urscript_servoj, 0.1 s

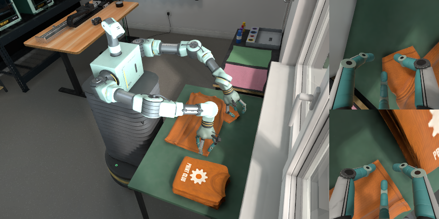R joints 99 17 -120 61 -112 99 -16, 624 -224 45, -1 -29 -96, -90 -42 14, 45, tips 0 -31 147, 26 15 147, -26 15 147. L joints 95 13 -114 57 -110 65 -90, 729 110 47, 42 -1 -91, -48 -85 -21, 52, tips 0 34 146, 29 -17 147, -29 -17 147. Torso joints 249. Base. Camera 842 -1000 1094, -35 64 -68, 91 40 -9
servoj([1.7240, 0.2965, -2.0867, 1.0643, -1.9564, 1.7316, -0.2705]) # right
rq_move(174) # right
set_thumb([0.000, -0.031, 0.147]) # right
set_index([0.026, 0.015, 0.147]) # right
set_middle([-0.026, 0.015, 0.147]) # right
servoj([1.6565, 0.2209, -1.9811, 1.0001, -1.9252, 1.1363, -1.5670]) # left
rq_move(162) # left
set_thumb([0.000, 0.034, 0.146]) # left
set_index([0.029, -0.017, 0.147]) # left
set_middle([-0.029, -0.017, 0.147]) # left
set_torso([0.249])
set_base([0.000, 0.000, 0.0000])

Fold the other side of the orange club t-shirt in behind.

servoj([1.7114, 0.3003, -2.0860, 1.0694, -1.9610, 1.7194, -0.2584]) # right
rq_move(169) # right
set_thumb([0.000, -0.032, 0.147]) # right
set_index([0.028, 0.016, 0.147]) # right
set_middle([-0.028, 0.016, 0.147]) # right
servoj([1.6421, 0.2196, -1.9815, 0.9898, -1.9276, 1.1245, -1.5672]) # left
rq_move(159) # left
set_thumb([0.000, 0.035, 0.146]) # left
set_index([0.031, -0.017, 0.147]) # left
set_middle([-0.030, -0.018, 0.147]) # left
set_base([0.000, 0.000, 0.0003])
